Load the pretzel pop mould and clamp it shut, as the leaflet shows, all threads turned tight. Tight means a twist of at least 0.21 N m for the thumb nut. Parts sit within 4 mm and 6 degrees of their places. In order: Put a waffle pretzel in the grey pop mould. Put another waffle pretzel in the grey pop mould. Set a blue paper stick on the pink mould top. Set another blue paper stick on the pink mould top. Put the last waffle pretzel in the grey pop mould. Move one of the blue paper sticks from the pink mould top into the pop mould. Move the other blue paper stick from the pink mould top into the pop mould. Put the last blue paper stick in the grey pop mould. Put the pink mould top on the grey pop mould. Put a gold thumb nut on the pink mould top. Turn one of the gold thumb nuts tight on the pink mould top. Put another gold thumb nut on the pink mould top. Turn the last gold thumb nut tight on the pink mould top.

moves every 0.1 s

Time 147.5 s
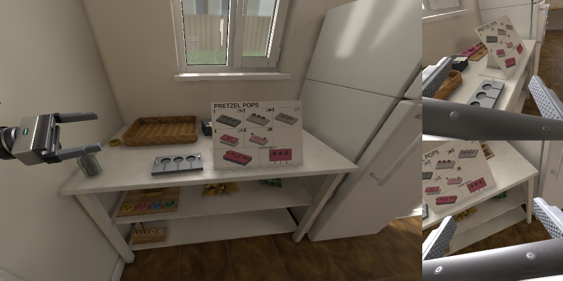C531 R600523273509550586599507486110e626552195 L427543331584507554549535420110e402593258 E518531

hold
R500498500 L500498500
R500493500e500493500 L500493500e500493500
R500487500e500487500 L500487500e501486500
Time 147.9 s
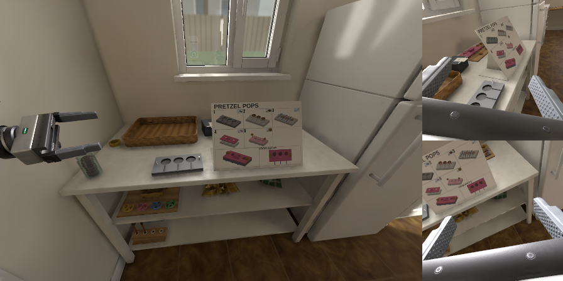C531 R600522273509550586599507486110e627552194 L427543331584507554549535420110e402594258 E518531

R500481500e500481500 L500481500e500480500
R500476500e501475499 L500476500e498478501
R500473500e501472499 L500474500e497476502
R500476500e500476500 L500476500e499478501
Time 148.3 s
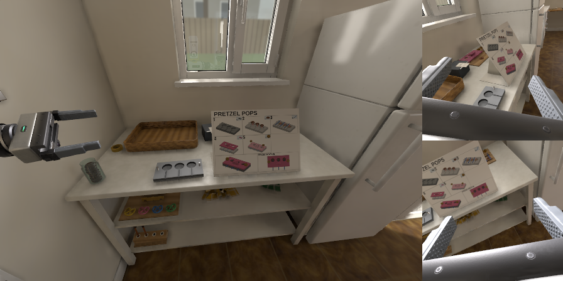C531 R600520273509550586599507486110e627551194 L427541331584507554548535420110e401593258 E518531

R500480500e500480500 L500479500e500479500
R500481500e500481500 L500480500e500480500
R500481500e500481500 L500481500e501481500
R500480500e500481500 L500481500e501480500
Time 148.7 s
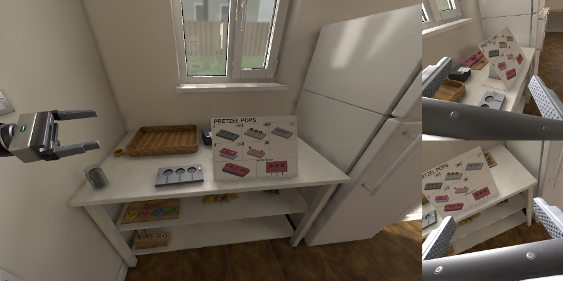C531 R600521273509550586599507486110e627551194 L427542331584507554549535420110e401593259 E518531

R500479500e500479500 L500479500e500479500
R500479500e500479500 L500479500e500479500
R500480500e500480500 L500480500e500479500
R500480500e500480500 L500480500e500480499
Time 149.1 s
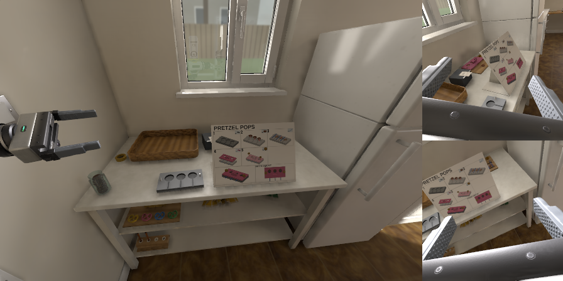C531 R600521273509550586599507486110e627551194 L427542331584507554548535420110e401593258 E518531

R500480500e500480500 L500480500e500480500
R500482500e500482501 L500482500e501481499
R500487500e499488502 L500487500e503483497
R500493500e499495502 L500493500e503490498
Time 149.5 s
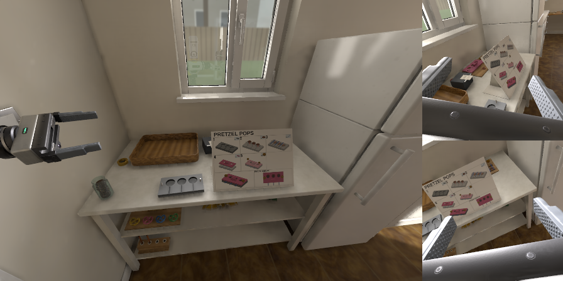C531 R600522273509550586599507486110e627552194 L427543331584507554549535420110e402593258 E518531

hold
hold
hold
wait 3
R500500501
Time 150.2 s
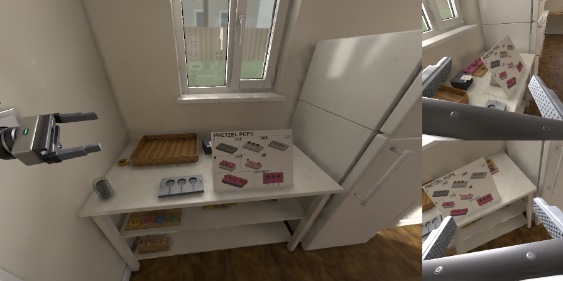C531 R600523273509550586599507486110e626552195 L427543331584507554549535420110e402593258 E518531

R500501502500500501500
R500503504500500503500
R500504506500501504500e500503506
R500504507499501504500e501502508
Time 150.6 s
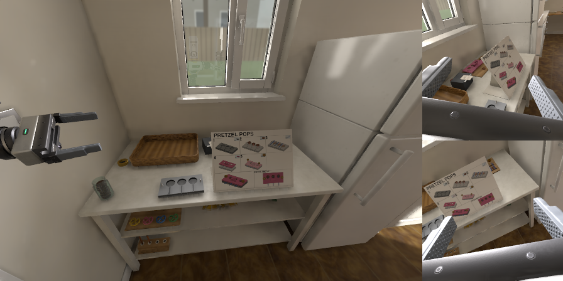C531 R600524275507550586598510486110e626553196 L427543331584507554549535420110e402593258 E518531

R499505508499500504500e501503508
R499506510499500505500e501505509
R498507512499501506500e501505511
R497507513499501506500e501504512
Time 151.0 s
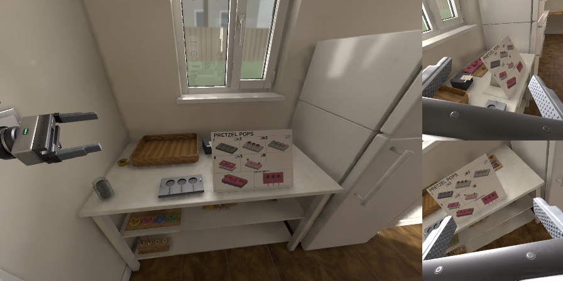C531 R599526279504552585597517485110e627555200 L427543331584507554549535420110e402593258 E518531

R495508514499500506500e501506512
R494509516499500507500e500504513
R492509518498500507500e501503517
R490510519497500506500e501502520
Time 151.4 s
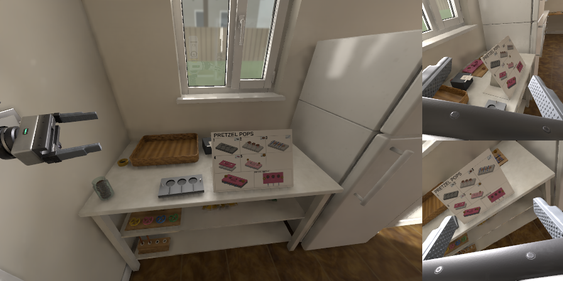C531 R596530286499554584595526484110e627556206 L427543331584507554549535420110e402593258 E518531

R488510519497500505500e501502520
R486510520497500505500e501501520
R485510520497499504500e500499521
R483511521497499503500e500498521
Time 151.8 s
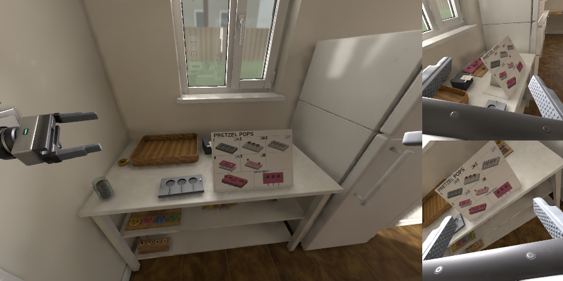C531 R591535295495558581593532483110e627556215 L427543331584507554549535420110e402593258 E518531

R481511521497499503500e499495522
R480511520496499502500e499493523
R480511519496499500500e498491524
R480512518496500499500e498490523
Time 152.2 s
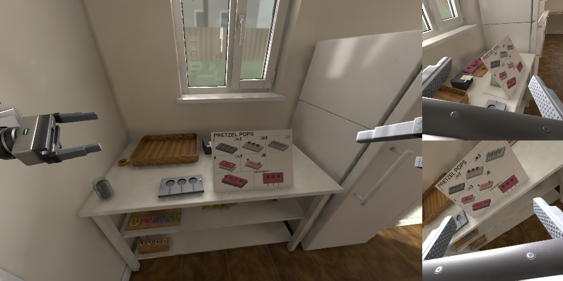C531 R582539303492562578593533482110e627553225 L427543331584507554549535420110e402593258 E518531

R480512517497500498500e498487520
R481512516497500497500e497485520
R483512515497501496500e497483519
R485512514497501496500e497483517
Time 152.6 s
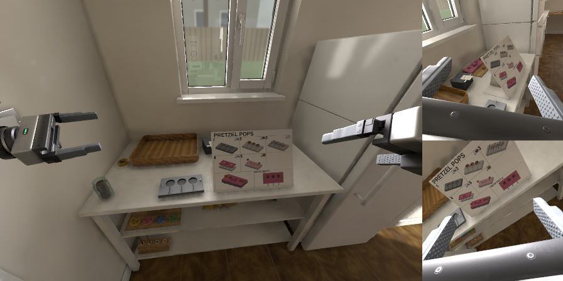C531 R574544310496566575594528480110e625547234 L427543331584507554549535420110e402593258 E518531

R487511512497501495500e497482515
R489511510498501494500e496482514
R492511509498502493500e496481513
R494511509498502493500e496483512 Le500499499
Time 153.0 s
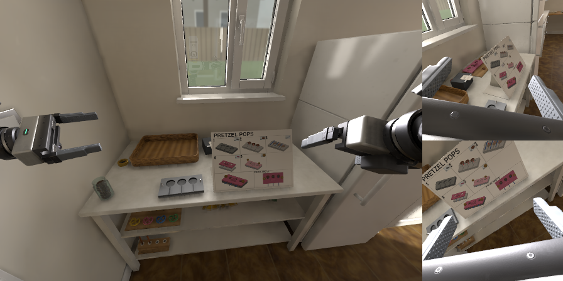C531 R569550315504569572595519477110e624540240 L427544331584507554549535420110e402593258 E518531

R496509508499502493500e496483510 Le499499499
R499508507500503494500e496485508
R500507506500503494500e497484506
R501506505500502494500e495484506
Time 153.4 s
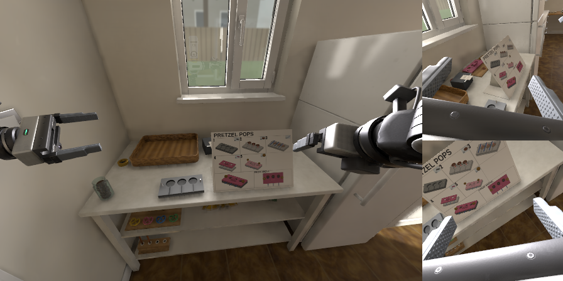C531 R568553318513569572596510473110e622532244 L427543331584507554549535420110e402593258 E518531

R503505504500502494500e497487504
R503504503500502495500e497490504
R503504503500502496500e497490503
R503503502500502497500e498493502
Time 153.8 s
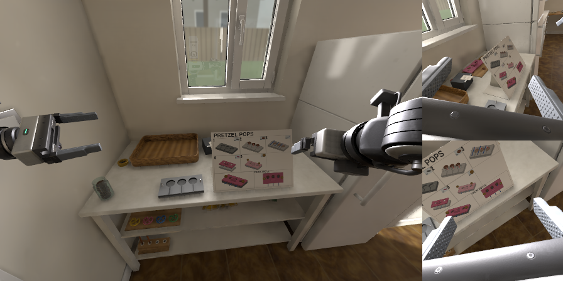C531 R570555320521567571595502470110e620527246 L427543331584507554549535420110e402593258 E518531

R502501502500501498500e499495501
Re498495501
R500501500
hold
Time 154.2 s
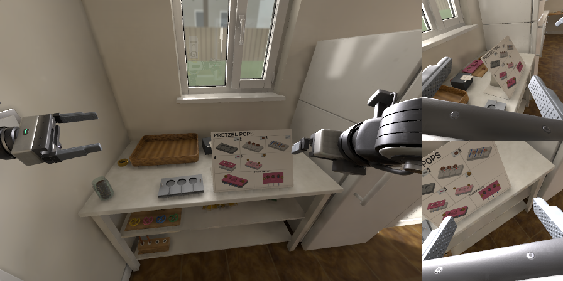C531 R570556320523567571595500469110e620526246 L427543331584507554549535420110e402593258 E518531

hold
hold
B500500494
B500500480
R501500500 L501500500 B500500462
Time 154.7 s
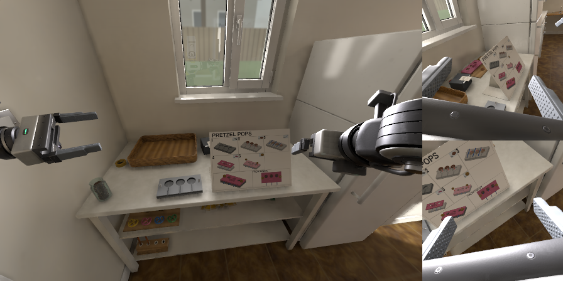C531 R570556320523567571595500469110e620526246 L427543331584507554549535420110e402593258 E518531

R502500499 B500500448
B500500438
L501500501 B500500434
B500500436
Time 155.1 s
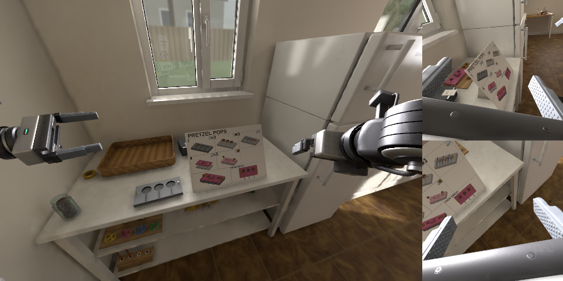C531 R570556320522567571595500469110e620526245 L427543331584507554548535420110e402593258 E518531

L500500500 B500500444
B500500457
B500500473
R499500501 B501500490
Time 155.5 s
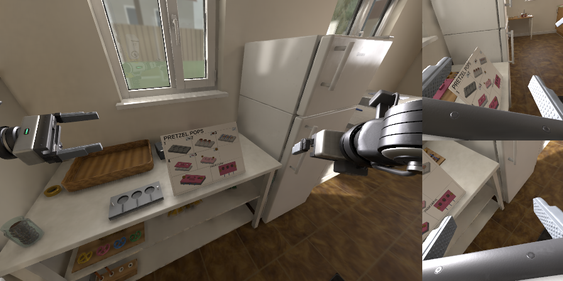C531 R570556320522567571595501469110e620526245 L427543331584507554548535420110e402593258 E518531

L498500499 B507500499
R499500501 B517500502
B528500501
B539500500
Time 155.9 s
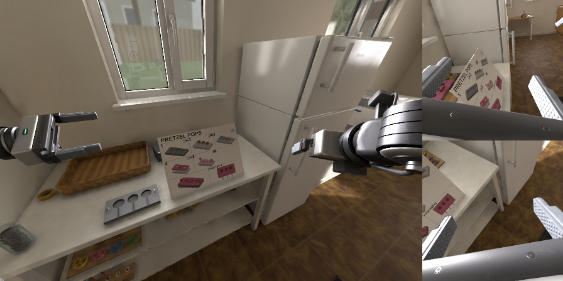C531 R570555320523567571595500469110e620526246 L427543331584507554549535420110e402593258 E518531

B548500499
B555500500
B560500500
B565500500
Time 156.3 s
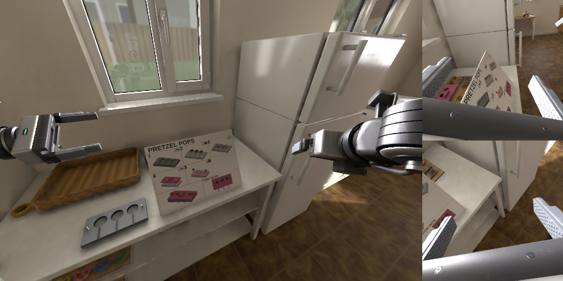C531 R570556320523567571595500469110e620526246 L427543331584507554549535420110e402593258 E518531

B567500500
B568500500
B567500500
B564500500
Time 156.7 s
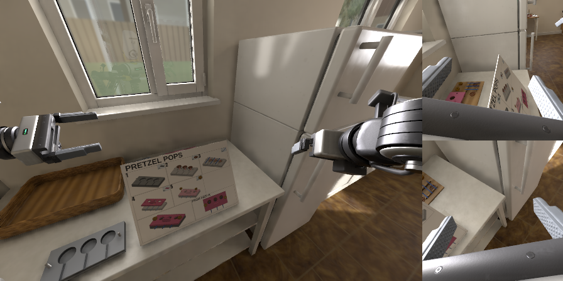C531 R570556320522567571595500469110e620526246 L427543331584507554549535420110e402593257 E518531

B560500500
B554500500
B546500500
B536500500
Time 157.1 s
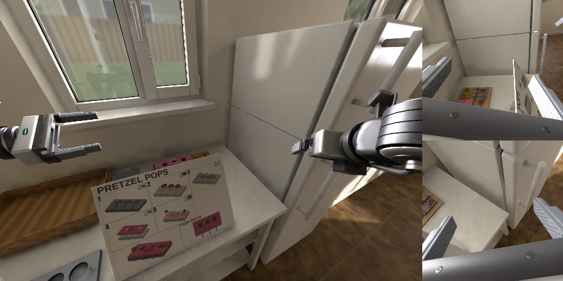C531 R570556320522567571595500469110e620526245 L427543331584507554548535420110e402593257 E518531

B527500500
B517500500
hold
B500500503
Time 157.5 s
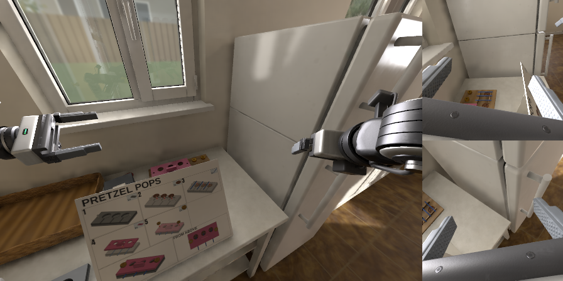C531 R570556320522567571595500469110e620526245 L427543331584507554548535420110e402593257 E518531

B499500509
B500500516
B500500523
B500500529
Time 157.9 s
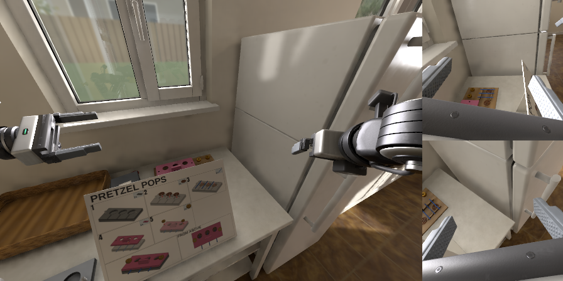C531 R570556320522567571595500469110e620526245 L427543331584507554549535420110e402593257 E518531

L499500499 B500500535
R499500501 B501500541
B501500547
B500500552
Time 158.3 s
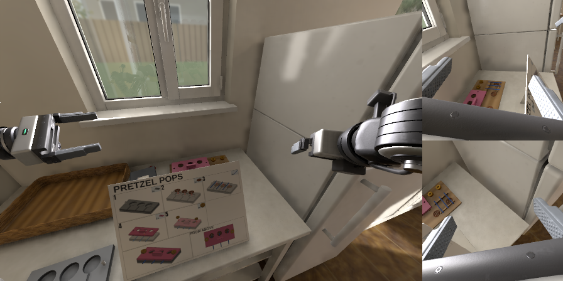C531 R570556321522567571595500469110e620526246 L426543331584507554549535420110e402593257 E518531

L499500499 B500500556
B500500561
B500500566
B500500570
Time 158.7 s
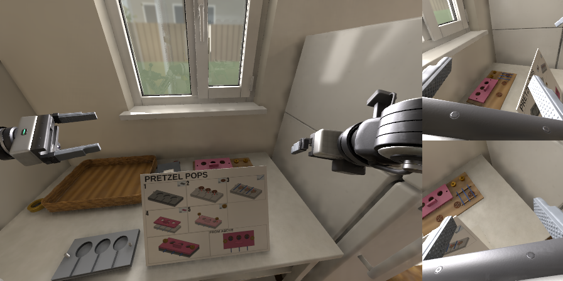C531 R570556321522567571595500469110e620526246 L426543331584507554549535420110e402593257 E518531

B500500574
R499500500 B500500577
B500500579
B500500581
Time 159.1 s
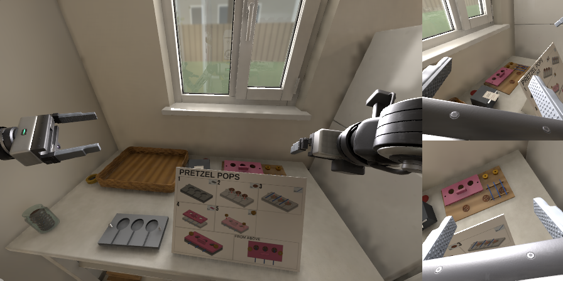C531 R570556321522567571595500469110e620526246 L426543331584507554549535420110e402593257 E518531

B500500584
B500500585
L499500500 B500500586
B500500586
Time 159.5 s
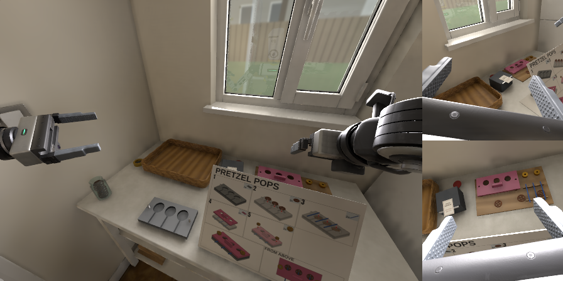C531 R570556321523567571595500469110e620526246 L426543331584507554549535420110e402593257 E518531

B500500586
B500500585
B500500584
B500500583
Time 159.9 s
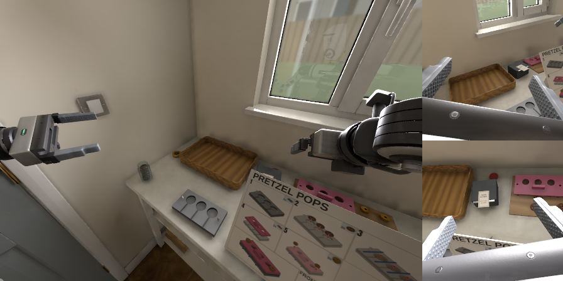C531 R570556321523567571595500469110e620526246 L426543331584507554549535420110e402593257 E518531

B500500581
B500500578
L501500500 B500500574
B500500571
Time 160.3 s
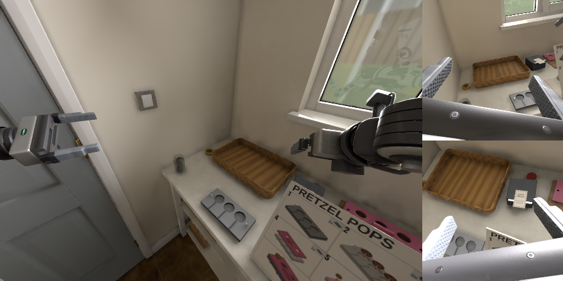C531 R570556321523567571595500469110e620526246 L426543331584507554549535420110e402593257 E518531

B500500568
B500500564
B500500559
B500500553
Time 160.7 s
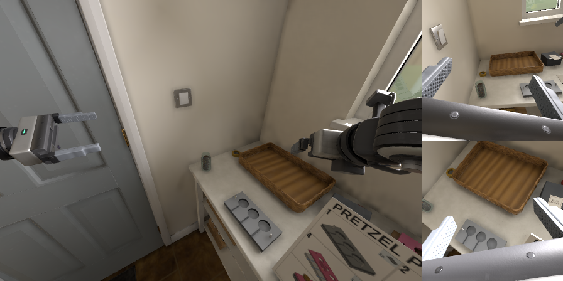C531 R570556321523567571595500469110e620526246 L426543331584507554549535420110e402593257 E518531

R501500499 B500500548
B500500543
L501500500 B500500538
L501500501 B500500532
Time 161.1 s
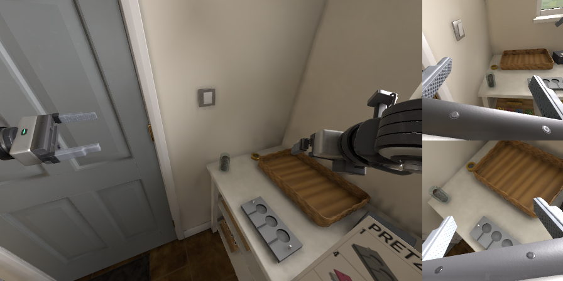C531 R570556321523567571595500469110e620526246 L426543331584507554549535420110e402593257 E518531

B500500525
B500500518
B500500512
R501500500 L501500500 B500500506
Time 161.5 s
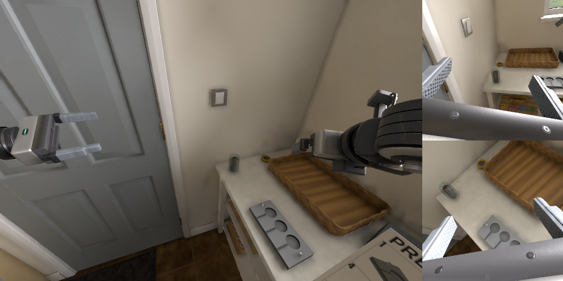C531 R570556320523567571595500469110e620526246 L426543331584507554549535420110e402593257 E518531

hold
hold
hold
hold
E496501
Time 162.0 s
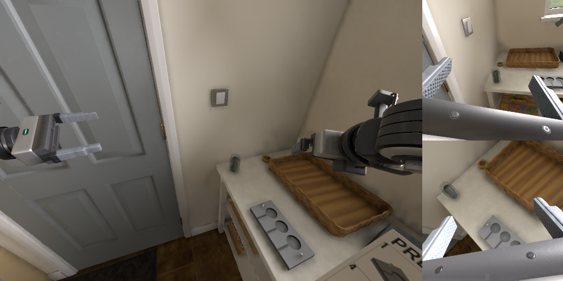C531 R570556321522567571595500469110e620526246 L427543331584507554549535420110e402593257 E518531

E478504
E448510
E413517
E384523
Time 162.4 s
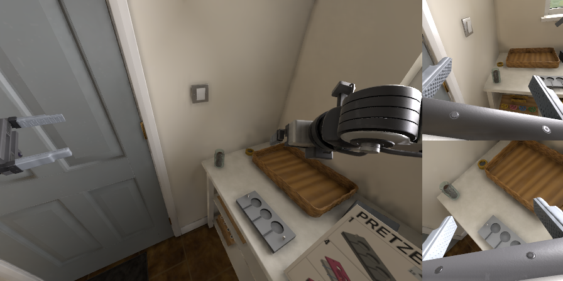C533 R553555331510567574599500486110e615525266 L409543316573507568562535430110e398592240 E508533

E367527
E364527
E377525
E403519
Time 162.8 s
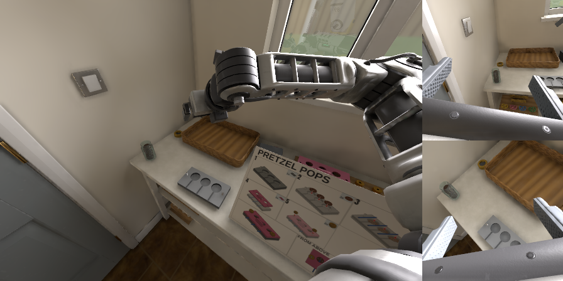C540 R489552343469567568591500541110e576522321 L375540254526507596590535473110e406589183 E476540

E439512
hold
hold
hold
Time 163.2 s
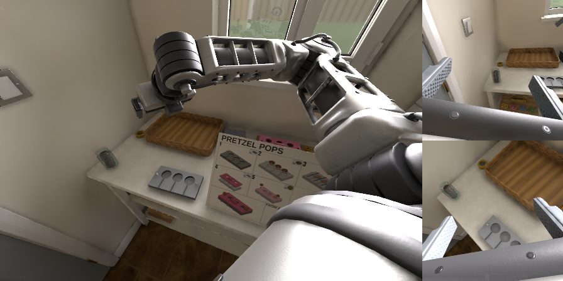C542 R465551338456567560581500559110e554521335 L372539228505507600593535493110e417588165 E464542

hold
hold
hold
R501487505500505500500
R504474512500510500500
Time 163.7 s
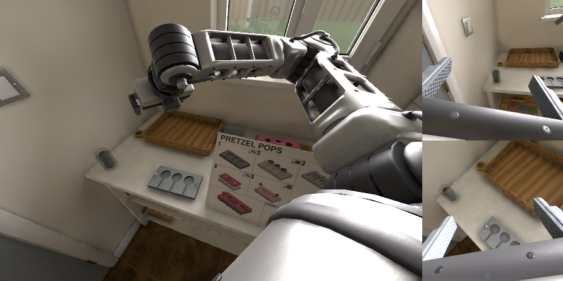C542 R465547339458567562583500556110e553520335 L372539227505507600593535493110e418588164 E464542

R508464520499514500500
R514463527499516499500
R522467534500518499500
R529477539500518500500
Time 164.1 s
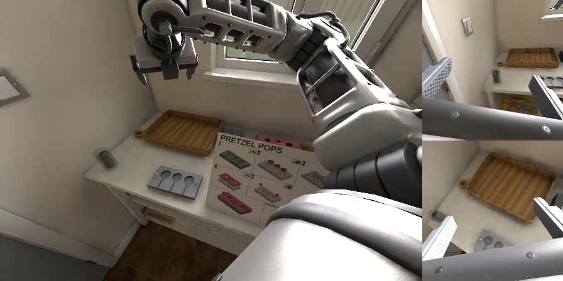C542 R472533352475568569594500534110e552514334 L372539227505507600593535493110e418588164 E464542

R536489540499518500500e517498497
R540499539499519500500e520501497
R541507536500519500500e521504497
R542514533500518500500e519510498
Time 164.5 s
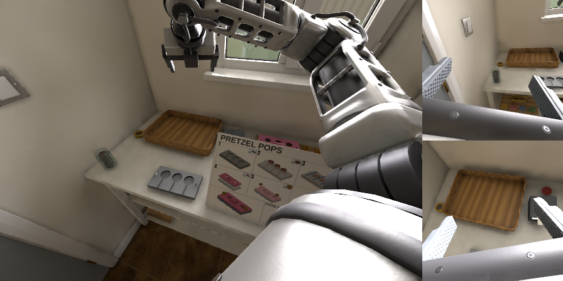C542 R489534368494569572600501507110e560514333 L372539227505507600593535493110e418588164 E464542

R543518530500518499500e520513498
R544521528500519500500e519512497
R544523525500519500500e519511496
R544524522499518500500
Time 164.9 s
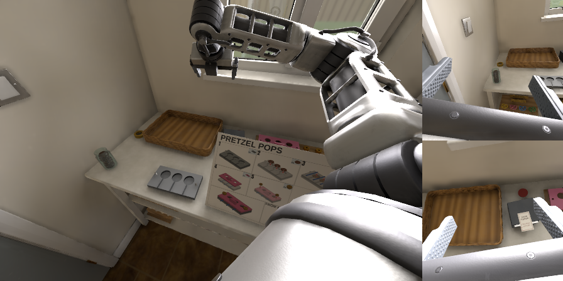C542 R507543380514569571598501480110e569519332 L372539227505507600593535493110e418588164 E464542

R545525520499518500500
R545526518499518500500
R545527515499518500500
R545527513499518500500
